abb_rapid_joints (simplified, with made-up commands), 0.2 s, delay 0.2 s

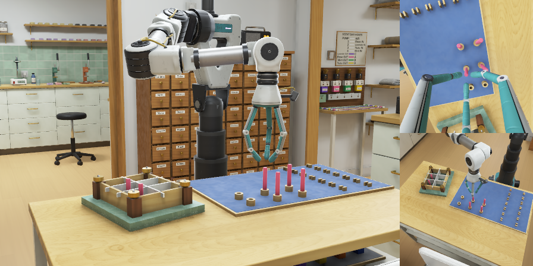R joints 63 48 -67 104 72 -95 105, 579 -255 879, 0 0 -100, 59 -80 0, 25, tips 0 -19 199, 16 10 199, -17 10 199. Torso joints 385. Base. Camera 1464 -1134 1145, -80 58 -16, 59 81 0
MoveAbsJ [62.8,48.0,-67.5,103.9,71.7,-95.1,104.9], v10, fine, tool0;
g_MoveTo 25.4;
Set_thumb [0.0,-19.1,199.5];
Set_index [16.2,9.6,199.5];
Set_middle [-16.8,9.5,199.4];
Set_torso [385.2];
Set_base [0.0,0.0,0.0];

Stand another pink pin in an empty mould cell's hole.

MoveAbsJ [62.1,48.0,-67.6,103.8,71.1,-94.3,104.8], v20, fine, tool0;
g_MoveTo 25.6;
Set_thumb [0.0,-18.3,199.5];
Set_index [16.1,9.1,199.4];
Set_middle [-17.0,9.5,199.4];
Set_base [-0.1,0.0,0.0];
